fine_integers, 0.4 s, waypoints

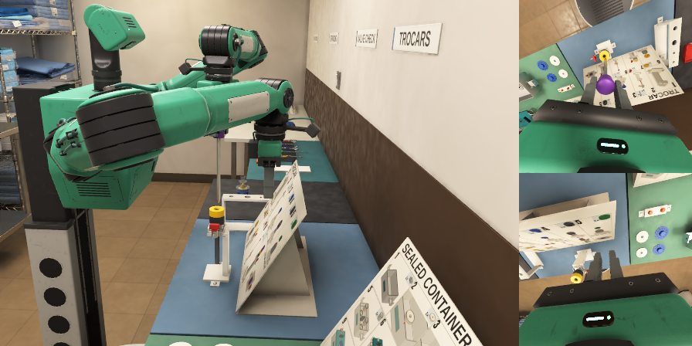R 492 -259 301, 0 0 -100, -1 -100 0, 15. L 366 -118 404, 0 0 -100, 50 86 0, 32. Base. Camera 487 -1124 623, -2 95 -31, 100 3 2
49223,-25942,30149,-31415,105,-58,1497,36576,-11758,40428,-8168,-30293,38,3244,0,0,0

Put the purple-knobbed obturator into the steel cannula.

49214,-25951,30150,-31427,102,-59,1497,36167,-12082,26459,-8168,-30296,33,2279,-12,-8,-1
